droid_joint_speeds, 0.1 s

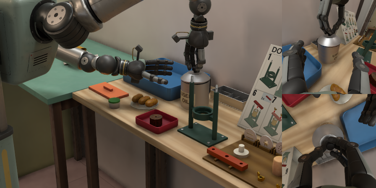R joints -44 133 30 94 -60 29 77, 557 -408 1009, 4 6 -100, 61 79 7, 18, tips 0 -15 144, 23 7 144, 0 21 148, -23 8 145. L joints 59 8 -98 92 15 -18 149, 513 -306 971, 42 -90 -12, -91 -42 -1, 126, tips 0 75 145, 23 -74 146, 0 -74 146, -23 -74 146. Torso joints 732. Base. Camera -899 -1193 1584, 75 54 -38, 57 -82 -2

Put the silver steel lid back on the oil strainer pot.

[-0.05, 0.00, -0.01, -0.01, 0.04, -0.03, 0.00, 0.98, 0.000, 0.000, 0.000, 0.000, 0.000, 0.000, 0.000, 0.000, 0.000, 0.000, 0.000, 0.000, 0.00, 0.00, 0.00, 0.00, 0.00, 0.00, 0.00, 0.00, 0.000, 0.000, 0.000, 0.000, 0.000, 0.000, 0.000, 0.000, 0.000, 0.000, 0.000, 0.000, 0.000, 0.000, 0.000, 0.00]
